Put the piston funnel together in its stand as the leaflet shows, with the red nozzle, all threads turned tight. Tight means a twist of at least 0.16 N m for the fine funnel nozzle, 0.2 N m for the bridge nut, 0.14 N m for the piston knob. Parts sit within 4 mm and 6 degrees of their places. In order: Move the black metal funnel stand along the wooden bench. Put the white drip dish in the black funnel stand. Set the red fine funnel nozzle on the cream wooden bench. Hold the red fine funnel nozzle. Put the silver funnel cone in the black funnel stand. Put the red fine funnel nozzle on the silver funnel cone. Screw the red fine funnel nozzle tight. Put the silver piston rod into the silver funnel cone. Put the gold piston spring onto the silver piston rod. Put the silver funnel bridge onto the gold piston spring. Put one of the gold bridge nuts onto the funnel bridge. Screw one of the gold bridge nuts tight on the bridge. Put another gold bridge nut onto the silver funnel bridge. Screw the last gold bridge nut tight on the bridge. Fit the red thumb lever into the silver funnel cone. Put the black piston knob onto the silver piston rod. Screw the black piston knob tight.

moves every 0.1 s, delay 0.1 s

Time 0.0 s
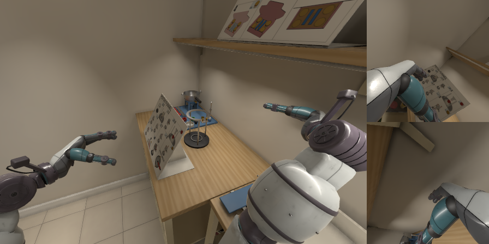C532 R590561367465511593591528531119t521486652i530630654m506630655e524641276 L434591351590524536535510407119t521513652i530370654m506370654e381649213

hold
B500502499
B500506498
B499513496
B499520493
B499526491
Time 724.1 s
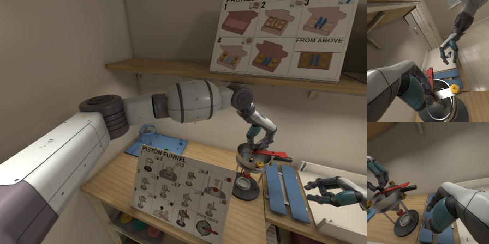C532 R622632331432565535545500589010t521537653i523580654m508554593e669541192 L579604368502600500400502495017t522461653i529423654m506424654e442556344

Lt500492498i500505499m500502499
L501501501t501500500i500499500m501500500
L501500501t500501500m500499500
L501500500i500499500m500499500
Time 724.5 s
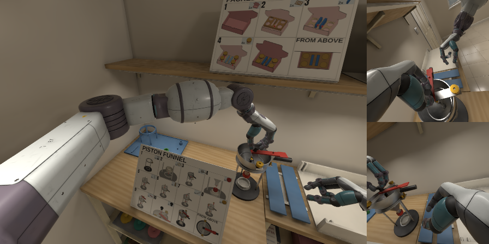C532 R622632331432565535545500589010t521537653i523580654m508554593e669541192 L579604368502600500400502495019t522462653i530423654m506423654e442556344

L501500500500490500500t500500499i500499500m500499500
L501500500500477500500t500501500i500498500m500498500
L500500499500468500500t500502500i500497500m500496500e495486500
L501500499501464500500t500502500m500497500
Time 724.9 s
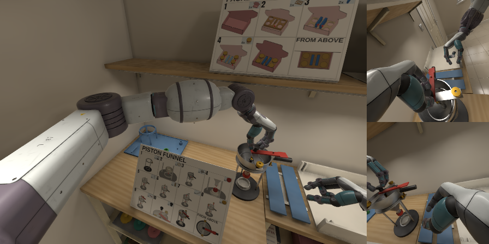C532 R622632331432565535545500589010t521537653i523580654m508554593e669541192 L579604368501600500402501480023t522465653i530421654m506422654e441553344

L501501499501462501500m500498500
L501500500500460501500i500499500m500499500
L501501500500457501500i500499500m500499500
L501501501501454501500t499500500i500499500m500499500
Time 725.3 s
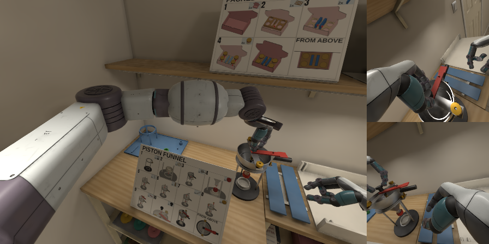C532 R622632331432565535545500589010t521537653i523580654m508554593e669541192 L580604368501600500425501434028t522467653i530419654m506419654e443548344

L502500500501452501500m500499500e542492499
L502500500501451502500
L501500500501451502500
L501500500501456503500e549500492
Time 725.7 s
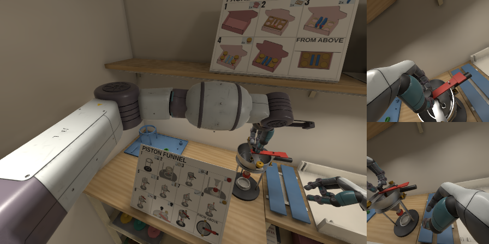C532 R622632331432565535545500589010t521537653i523580654m508554593e669541192 L580604368502600501482501402029t521467653i530418654m506418654e458546343

L500501501501463503500
L500500501501477502500
hold
L499500500500498501500
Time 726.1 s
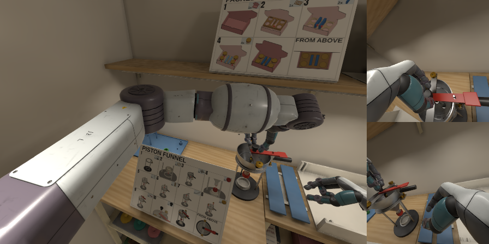C532 R622633331432565535545500589010t521537653i523580654m508554593e669541193 L580604368501600502533501405029t521467653i530418654m506417654e473548341

hold
Lt500499500i500501500m500501500
Lt500496500i500504500m500504500
hold
